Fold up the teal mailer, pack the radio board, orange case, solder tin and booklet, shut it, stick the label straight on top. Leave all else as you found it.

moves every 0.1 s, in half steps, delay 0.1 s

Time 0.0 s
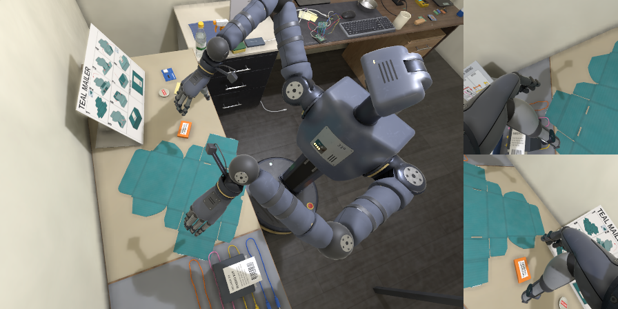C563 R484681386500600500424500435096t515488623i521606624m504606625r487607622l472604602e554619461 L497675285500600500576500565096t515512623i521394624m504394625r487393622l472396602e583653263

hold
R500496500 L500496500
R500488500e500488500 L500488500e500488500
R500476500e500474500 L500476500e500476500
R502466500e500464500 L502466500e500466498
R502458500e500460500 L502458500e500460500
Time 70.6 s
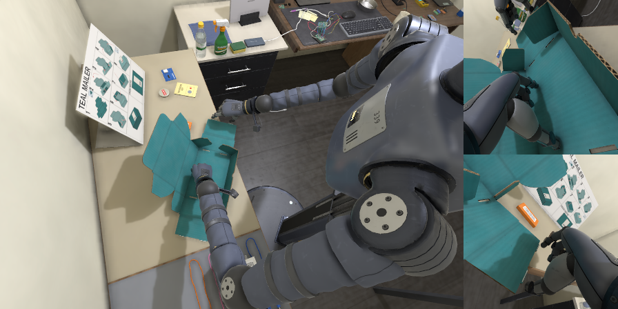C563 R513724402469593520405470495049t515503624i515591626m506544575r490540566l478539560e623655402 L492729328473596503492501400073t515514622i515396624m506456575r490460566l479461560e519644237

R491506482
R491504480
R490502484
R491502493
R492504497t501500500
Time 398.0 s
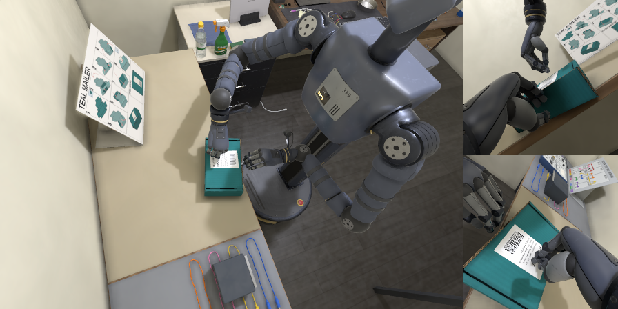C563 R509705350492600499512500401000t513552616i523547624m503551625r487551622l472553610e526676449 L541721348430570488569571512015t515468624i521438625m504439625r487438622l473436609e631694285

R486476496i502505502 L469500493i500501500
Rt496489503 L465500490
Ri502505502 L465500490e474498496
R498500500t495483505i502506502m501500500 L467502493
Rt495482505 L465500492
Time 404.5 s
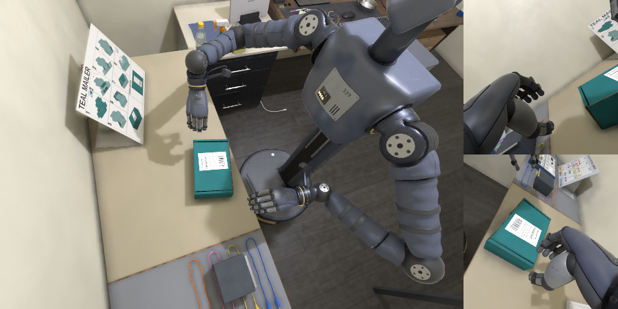C563 R491689374500600500509500400039t515520625i521574626m504574625r487575622l472577610e523663463 L543696299429570488569572512052t515487624i521420625m504420625r487419622l472417610e646657249

R487484543t500494500i500506500m500505500r500505500l500505500
R487484543r500504500
R491488533
Rm500501500
R500498502
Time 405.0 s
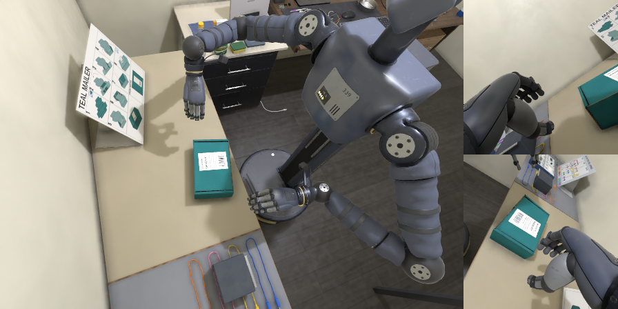C563 R488685384500600500510500400052t515514625i521580626m504580625r487581622l472583610e525658470 L543696299429570488569572512052t515487624i521420625m504420625r487419622l472417610e646657249

hold
hold
hold
hold
hold
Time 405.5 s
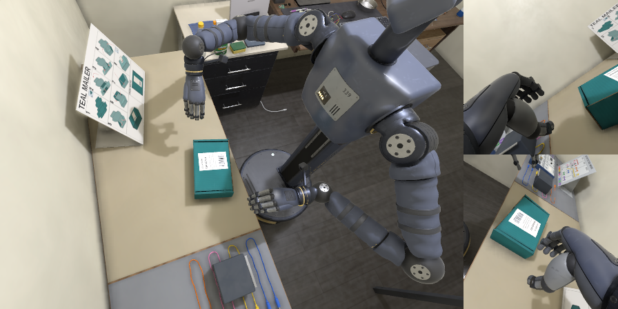C563 R488685384500600500510500400052t515513625i521581626m504580625r487581622l472583610e525658471 L543696299429570488569571512052t515487624i521420625m504420625r487419622l472417610e646657249

hold
hold
hold
hold
hold
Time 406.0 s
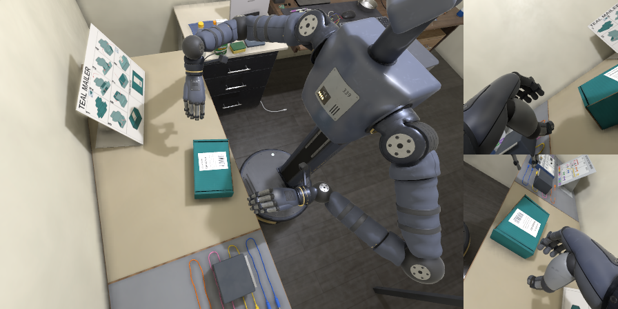C563 R488685384500600500510500400052t515513625i521581626m504580625r487581622l472583610e525658471 L543696299429570488569571512052t515487624i521420625m504420625r487419622l472417610e646657249

done
